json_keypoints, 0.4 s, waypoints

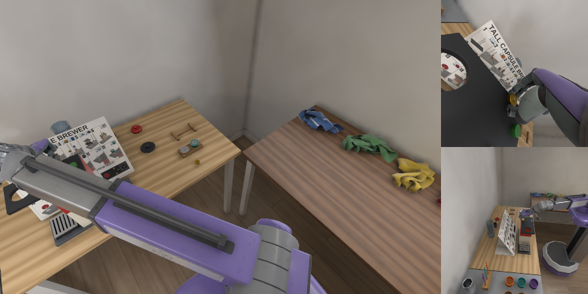R 706 366 303, 11 -32 -94, 99 12 8, 19, tips 12 31 121, 24 65 123, 7 66 123, -8 28 66, -17 30 58. Base. Camera 21 130 894, 55 -36 -75, -55 -84 0
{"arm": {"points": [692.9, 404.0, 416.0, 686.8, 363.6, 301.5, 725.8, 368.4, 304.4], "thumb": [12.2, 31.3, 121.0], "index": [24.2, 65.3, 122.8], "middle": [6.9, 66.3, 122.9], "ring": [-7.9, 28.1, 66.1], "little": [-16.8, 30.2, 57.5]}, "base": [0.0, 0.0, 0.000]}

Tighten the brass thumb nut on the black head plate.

{"arm": {"points": [713.4, 408.0, 415.1, 696.4, 370.7, 301.7, 719.7, 362.2, 303.7], "thumb": [15.7, 40.4, 118.5], "index": [22.5, 60.5, 121.2], "middle": [6.5, 58.9, 120.3], "ring": [-7.9, 28.3, 63.5], "little": [-16.3, 31.0, 57.4]}, "base": [-0.1, -0.1, 0.000]}
